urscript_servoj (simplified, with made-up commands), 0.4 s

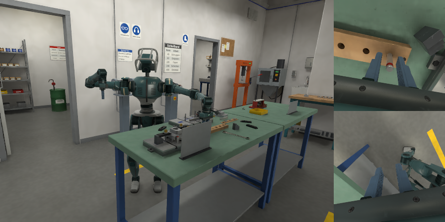R joints 121 84 -94 122 -72 110 118, 317 -362 223, 0 0 -100, -97 -24 0, 26. L joints 81 45 -76 43 -100 90 35, 579 469 50, 0 0 -100, 61 -79 -1, 30. Torso joints 399. Base. Camera 1966 80 502, -97 6 -23, 6 100 3
right: servoj([2.1080, 1.4575, -1.6394, 2.1346, -1.2527, 1.9274, 2.0598])
right: rq_move(194)
left: servoj([1.4062, 0.7842, -1.3235, 0.7523, -1.7497, 1.5771, 0.6080])
left: rq_move(186)
set_torso([0.399])
set_base([0.000, 0.000, 0.0000])

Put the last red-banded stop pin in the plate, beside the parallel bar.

left: servoj([1.4065, 0.7834, -1.3237, 0.7492, -1.7496, 1.5768, 0.6058])
left: rq_move(255)
set_base([0.000, 0.000, -0.0001])
